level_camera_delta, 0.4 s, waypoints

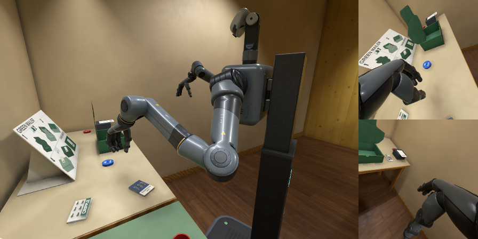R 35 135 1231, 0 100 0, -78 0 62, 96, tips 17 -13 122, 29 106 123, 6 107 125, -18 107 121. L -247 293 646, 1 100 1, 86 0 -51, 24, tips 17 -27 124, 25 -67 125, 6 -67 124, -14 -65 121. Base. Camera 440, 0 25 97, 100 1 0

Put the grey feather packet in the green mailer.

R501499501 L519514485499465500552t500527500i503473500m500473501r498473501 B500500500
